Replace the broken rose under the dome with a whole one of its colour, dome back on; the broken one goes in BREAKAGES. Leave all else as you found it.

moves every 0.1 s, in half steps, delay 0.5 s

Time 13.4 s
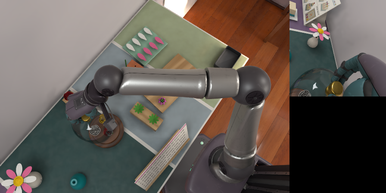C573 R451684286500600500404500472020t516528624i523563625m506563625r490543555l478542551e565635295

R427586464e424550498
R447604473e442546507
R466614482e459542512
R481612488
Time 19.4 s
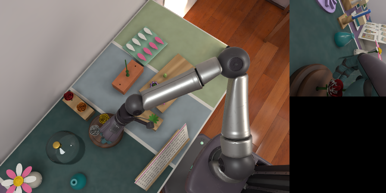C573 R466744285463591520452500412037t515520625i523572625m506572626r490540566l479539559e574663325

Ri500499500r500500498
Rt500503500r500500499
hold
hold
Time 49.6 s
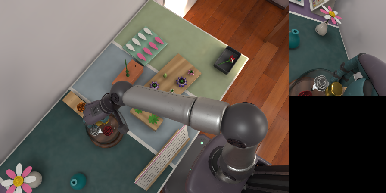C573 R460716289498600499404498472023t514524625i524562627m505562626r490542556l478542551e559626269

R530410507m501510500r500500503l501499504
R554408515r500500502l501499504
R574418520r500500502l500500502
R581434522r500500502
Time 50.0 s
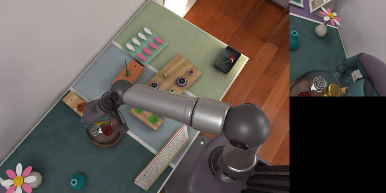C573 R460711289498600499404498472064t515506624i523585626m505585626r490540559l478540554e560625267

R567454517r500500502l500500501
R549470511i500499500r500500502
R528484509500500500500
R515492504
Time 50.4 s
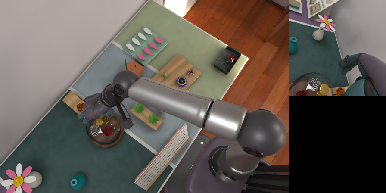C573 R467695291498600499404498472081t515499624i524595625m506595626r490540563l479539559e569622262

hold
hold
hold
hold
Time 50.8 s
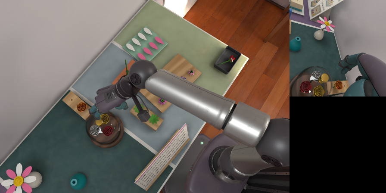C573 R476689294498600499404498472081t515499624i524594625m506595626r490540566l479539560e575621258

hold
hold
hold
hold
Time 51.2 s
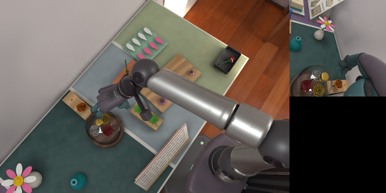C573 R477689294498600499404498472081t515499624i524594625m506595626r490540566l479539560e576621258

hold
hold
hold
hold
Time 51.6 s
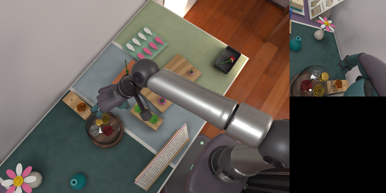C573 R477689294498600499404498472081t515499624i524594625m506595626r490540566l479539560e575621258

done
